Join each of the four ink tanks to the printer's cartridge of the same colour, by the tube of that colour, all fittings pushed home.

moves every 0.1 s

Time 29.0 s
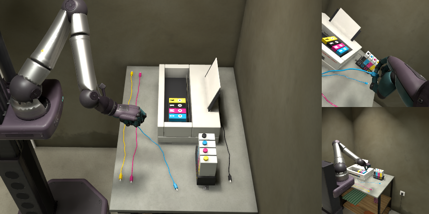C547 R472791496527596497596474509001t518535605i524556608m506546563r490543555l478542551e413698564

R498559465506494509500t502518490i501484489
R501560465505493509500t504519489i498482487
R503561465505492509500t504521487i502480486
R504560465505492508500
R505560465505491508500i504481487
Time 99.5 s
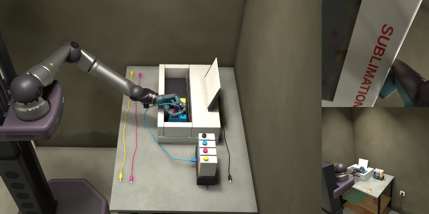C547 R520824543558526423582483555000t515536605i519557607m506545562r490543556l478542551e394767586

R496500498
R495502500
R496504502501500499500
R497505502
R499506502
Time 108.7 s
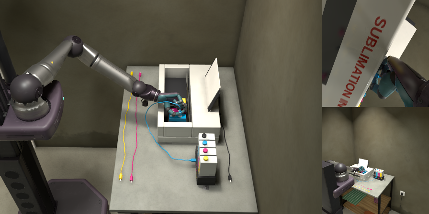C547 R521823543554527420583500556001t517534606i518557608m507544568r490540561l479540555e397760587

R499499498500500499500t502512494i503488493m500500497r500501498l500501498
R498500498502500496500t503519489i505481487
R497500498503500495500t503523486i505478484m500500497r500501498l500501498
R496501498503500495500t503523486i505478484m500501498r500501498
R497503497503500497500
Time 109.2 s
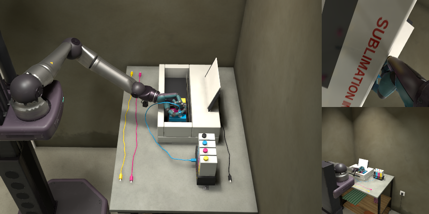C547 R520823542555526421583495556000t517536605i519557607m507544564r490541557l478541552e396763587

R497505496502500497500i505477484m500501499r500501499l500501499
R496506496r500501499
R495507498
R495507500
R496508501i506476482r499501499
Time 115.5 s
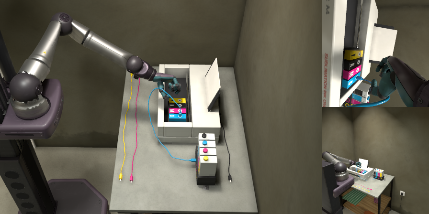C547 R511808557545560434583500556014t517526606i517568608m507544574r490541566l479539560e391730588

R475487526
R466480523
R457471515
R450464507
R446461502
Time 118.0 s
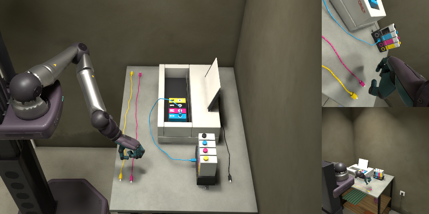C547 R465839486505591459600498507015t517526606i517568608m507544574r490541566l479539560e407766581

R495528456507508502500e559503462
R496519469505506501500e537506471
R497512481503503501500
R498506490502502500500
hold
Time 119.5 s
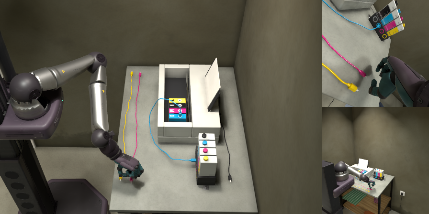C547 R464849473499594466600500498015t517526606i517568608m507544574r490541566l479539560e424768569

Re512484494
Re522469489
Re527461484
Re526461482
Re525462478
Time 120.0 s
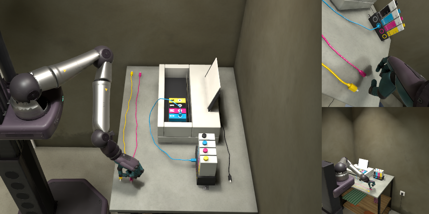C547 R464849473500594466600500498015t517526606i517568608m507544574r490541566l479539560e433756564

R499500500499499500500e520467481
R500502501496499500500
R501507504492498500500
R502513509486497500500
R503518512481497500500
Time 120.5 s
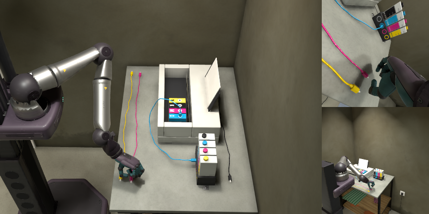C547 R465852475501589455600500501015t517526606i517568608m507544574r490541566l479539560e433752564

R504521512480497499500e450542537
R503522509484497499500
R502519505490498500500
R501514502495499500500e486517505
R501509500e495508501
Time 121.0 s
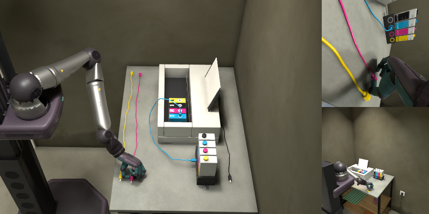C547 R466860478502579439600500504015t517526606i517568608m507544574r490541566l479539560e417767575

Re499503500
hold
hold
Rt500505501i500496501
hold
Ri501495500
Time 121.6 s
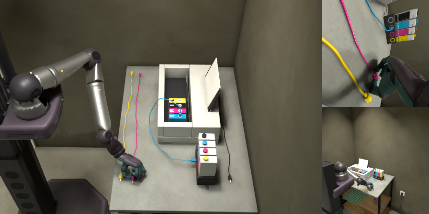C547 R466860478503579439600500504012t517528606i517566608m507544574r490541566l479539560e417768575

R498502499t501502500i501495500
Ri501495500
Rt501502500i501495500
Rt500497500i500495500
Ri500495500
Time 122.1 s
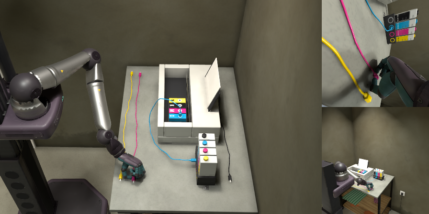C547 R467860478503579439600499504005t517532606i518560607m507544574r490541566l479539560e417768575

Ri500495501
Rt501500500i500500501
Rt501504499i500498499r500500499l500500499
Rt501507498i501496498m500500497r500500497l501500497
Rt501507497i501495497
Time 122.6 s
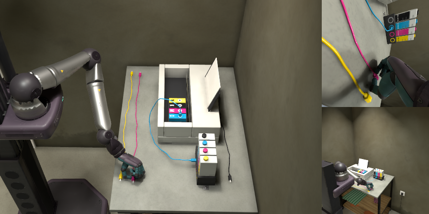C547 R466860478503579439600500504004t517532606i518558607m507544573r490541565l479539559e417768575

Rt501505498i501495498m500500497r500500497l501501497
Rt501505498i501494498m500500497r500500497l501500497
Rm500500497
Rm500500497r500500497l500500498
Rm500500497l500500498
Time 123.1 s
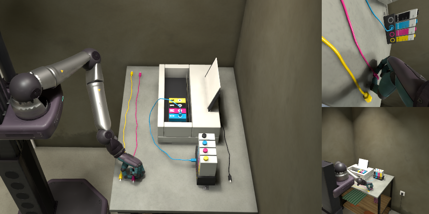C547 R466860478503579439600500504003t518534606i518558607m507544567r490540560l479539554e417768575

Rt501507497i502490496m500500497r500501497l500501498
R499500499t502514493i504484491
R498498499t503520488i505479486m500501498l500501499
R498494498m500501498r500501498l500501499
R499488498t503521487i505479486
R502481499500498499500t501518490i504484490m500500498r500501498l500501499
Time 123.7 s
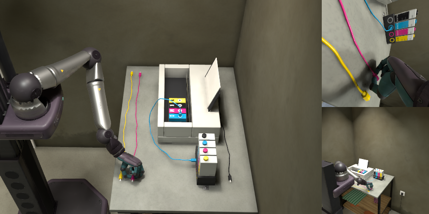C547 R466859478503579439600500504002t519533606i519556607m507545564r490542557l478541552e418766575

R506477501500493499500t499513493i502488493m500501497r500501498l500501498
R514478503501486497500t499510494i502490495m500501498
R522482504502480496500t499510494r499501499
R530490505502473494500t500512493i500489493m500499501
R536497506503467493500t501514492i502486492l500500501e520528475
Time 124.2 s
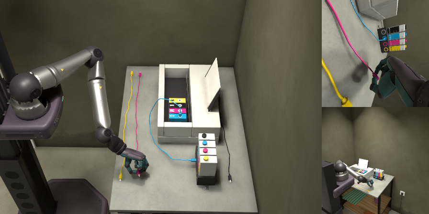C547 R474850479520579442596495527003t518533607i519557608m507546561r490543555l478542550e421765573

R539502507504464492500t501517490i503484490e530527464
R540502506505463492500t502519488i504482488e539520454
R541502506506463493500t502521487i505481486e536522450
R541502505507463494500t502522486i505480485e536518445
R542502505508463495500e534517440
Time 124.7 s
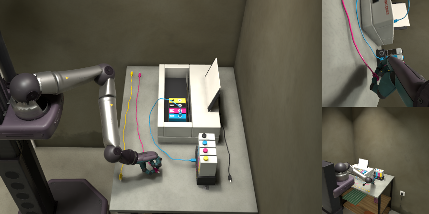C547 R495851484554578469566483573002t518534607i519556608m507545562r489543555l478542551e435775554

R543502504508463495500
R543502504509462496500e525516433
R542502504509464497500e524508429
R542502503508468498500e520503429
R540501502506474498500
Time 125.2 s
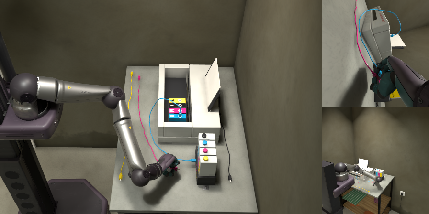C547 R515852488563576513517470594002t518534607i519556608m507545562r489543555l478542551e447780525

R536501502504481499500
R531501501503488499500
R524501501
R517500500
R510500500
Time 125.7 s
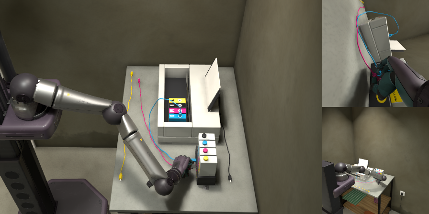C547 R528853489560575528499466594002t518534607i519557608m507545562r489543555l478542551e449781506

R505499500t501517489i504483489
Rt500513492i503487492m500501499r500501499l500501499
R500499500t499510494i502490494l500500499
Rl501500500
Rm500500501
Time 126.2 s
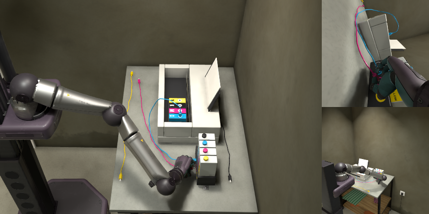C547 R530853489560575528499466594003t518534607i518557608m507546561r489544555l477542550e449781505

hold
Ri502489494r500500501
hold
hold
R500499500
R502499500
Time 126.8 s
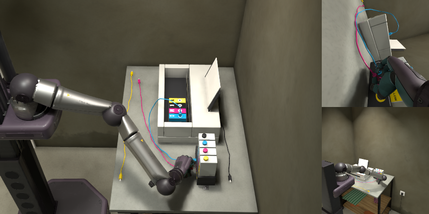C547 R530853489561575528499466594002t517534607i518557608m507546562r490544556l478542550e449781505

hold
R502499500
R502499500
hold
R501499499
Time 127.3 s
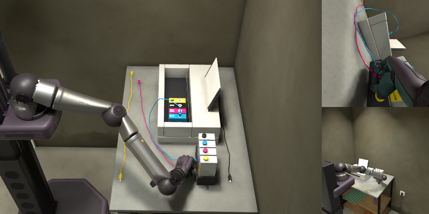C547 R531853489560575528499466594002t517534607i518557608m507546562r490544556l478542550e449781504

R501499500
R502499500
R502499500t501511494i503488493
hold
Rt501513492i503486491
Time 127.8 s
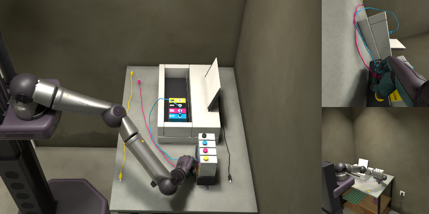C547 R532853489560575528499466594002t517534606i518557608m507546562r490544556l478542550e449781503

Rt501515491i503484490
Rt502517489i504482488
Rt502519488i504481487
Rt502521487i504479485
hold
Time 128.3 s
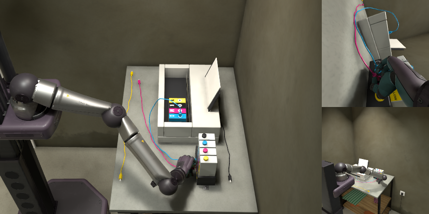C547 R532853489561575528499466594002t518534606i519557608m507546562r490544556l478542550e449781503

Rt502521486
hold
hold
hold
R500499499500500499500t502520488i504480487
R501498499500501498500t501515491i503484490
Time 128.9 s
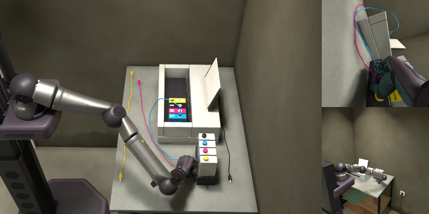C547 R532853489561574528499466594002t518534606i519557608m507546562r490544556l478542550e449781503

R501497499500502496500t500511494i502488493
R501497499500503495500t500509495i502490494
R501496500500503493500t499507496i500491495
R500497500500503493500t499506497i498493497
R501497500500504492500t499505497i499493497
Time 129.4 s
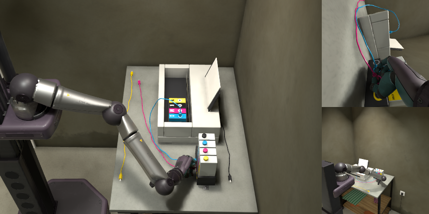C547 R532852489568569525500466594003t518533607i519557608m507546562r490544556l478542550e449781506

R501497499500504492500t499505497i501493497
R501497499500503494500t499504497i501494497
hold
Rt498504498
Ri501494497
